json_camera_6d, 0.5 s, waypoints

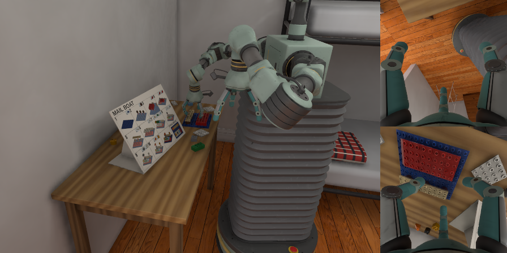R 29 -84 1580, 2 78 62, -43 57 -70, 83, tips 0 -50 146, 43 25 146, -43 25 147. L 155 -48 937, -2 90 44, -2 -44 90, 142, tips 0 82 147, 71 -41 147, -71 -41 147. Base. Camera 714, 2 -90 -44
{"right": {"position": [0.029, -0.084, 1.580], "rotation": [0.903, 0.249, -0.350, -0.429, 0.570, -0.701], "gripper": 0.083, "thumb": [0.000, -0.050, 0.146], "index": [0.043, 0.025, 0.146], "middle": [-0.043, 0.025, 0.147]}, "left": {"position": [0.155, -0.048, 0.937], "rotation": [-1.000, -0.007, -0.029, -0.023, -0.442, 0.897], "gripper": 0.142, "thumb": [0.000, 0.082, 0.147], "index": [0.071, -0.041, 0.147], "middle": [-0.071, -0.041, 0.147]}, "base": [0.000, 0.000, 0.000]}

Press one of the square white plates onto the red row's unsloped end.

{"right": {"position": [0.064, -0.031, 1.502], "rotation": [0.706, 0.328, -0.628, -0.708, 0.346, -0.615], "gripper": 0.084, "thumb": [0.000, -0.050, 0.146], "index": [0.043, 0.025, 0.146], "middle": [-0.043, 0.025, 0.147]}, "left": {"position": [0.155, -0.048, 0.937], "rotation": [-1.000, -0.008, -0.029, -0.023, -0.443, 0.896], "gripper": 0.142, "thumb": [0.000, 0.082, 0.147], "index": [0.071, -0.041, 0.147], "middle": [-0.071, -0.041, 0.147]}, "base": [0.000, 0.000, 0.000]}
